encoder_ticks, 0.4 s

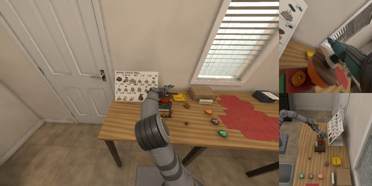R joints -59 38 -60 95 -42 33 92, 609 -12 186, 33 -33 -88, 63 -62 47, 25, tips 47 87 62, 22 121 81, 3 129 86. Torso joints 538. Base. Camera 25 165 662, 78 5 -63, 6 -100 0
1373,2483,1364,3129,1572,2418,3091,25,47,87,62,22,121,81,3,129,86,538,0,0,2048

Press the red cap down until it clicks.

1402,2353,1379,3106,1630,2556,2968,25,48,87,63,22,120,82,4,128,86,538,0,0,2048
